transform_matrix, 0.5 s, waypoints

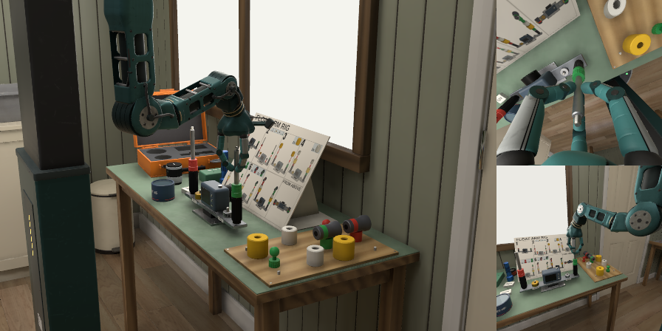R 386 113 189, 0 0 -100, -86 -52 0, 9, tips 0 -15 152, 10 6 151, -10 6 152. Base. Camera -346 -1297 635, 46 85 -27, 88 -48 0
matrix: 0.517 -0.856 0.001 0.386 -0.856 -0.517 0.003 0.113 -0.002 -0.002 -1.000 0.189; gripper: 0.009; thumb: 0.000 -0.015 0.152; index: 0.010 0.006 0.151; middle: -0.010 0.006 0.152
base: 0.000 0.000 0.000

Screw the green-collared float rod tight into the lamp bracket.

matrix: 0.994 -0.113 -0.009 0.386 -0.113 -0.994 -0.005 0.112 -0.008 0.006 -1.000 0.190; gripper: 0.014; thumb: 0.000 -0.017 0.151; index: 0.013 0.007 0.151; middle: -0.011 0.007 0.152
